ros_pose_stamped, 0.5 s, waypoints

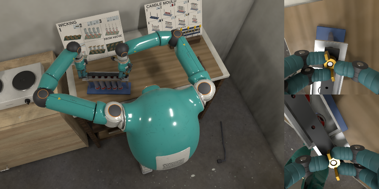R 339 113 1047, 1 1 -100, 72 -69 0, 5, tips 0 -12 129, 12 8 130, -12 13 131. L 415 347 1052, 0 0 -100, 98 -22 0, 5, tips 0 12 129, 12 -13 131, -12 -7 130. Base. Camera -417 200 2193, 46 -11 -88, -27 -96 -2
right_pose: {position: {x: 0.3390, y: 0.1130, z: 1.0474}, orientation: {x: -0.919, y: -0.394, z: -0.005, w: 0.003}}
right_gripper: {position: 0.0049}
right_thumb: {thumb_x: 0.0000, thumb_y: -0.0116, thumb_z: 0.1286}
right_index: {index_x: 0.0115, index_y: 0.0078, index_z: 0.1297}
right_middle: {middle_x: -0.0115, middle_y: 0.0130, middle_z: 0.1305}
left_pose: {position: {x: 0.4145, y: 0.3472, z: 1.0521}, orientation: {x: 0.782, y: 0.624, z: 0.002, w: 0.001}}
left_gripper: {position: 0.0045}
left_thumb: {thumb_x: 0.0000, thumb_y: 0.0117, thumb_z: 0.1285}
left_index: {index_x: 0.0115, index_y: -0.0128, index_z: 0.1312}
left_middle: {middle_x: -0.0115, middle_y: -0.0070, middle_z: 0.1297}
base: {forward: 0.0000, left: 0.0000, turn_left: 0.000}

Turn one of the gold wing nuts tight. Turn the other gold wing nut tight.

right_pose: {position: {x: 0.3408, y: 0.1126, z: 1.0471}, orientation: {x: -0.990, y: 0.144, z: -0.003, w: 0.004}}
right_gripper: {position: 0.0000}
right_thumb: {thumb_x: 0.0000, thumb_y: -0.0047, thumb_z: 0.1246}
right_index: {index_x: 0.0115, index_y: 0.0023, index_z: 0.1270}
right_middle: {middle_x: -0.0115, middle_y: 0.0049, middle_z: 0.1271}
left_pose: {position: {x: 0.4139, y: 0.3465, z: 1.0510}, orientation: {x: 0.993, y: 0.118, z: 0.002, w: 0.001}}
left_gripper: {position: 0.0000}
left_thumb: {thumb_x: 0.0000, thumb_y: 0.0046, thumb_z: 0.1242}
left_index: {index_x: 0.0115, index_y: -0.0028, index_z: 0.1263}
left_middle: {middle_x: -0.0115, middle_y: -0.0016, middle_z: 0.1264}
base: {forward: 0.0006, left: 0.0004, turn_left: 0.000}
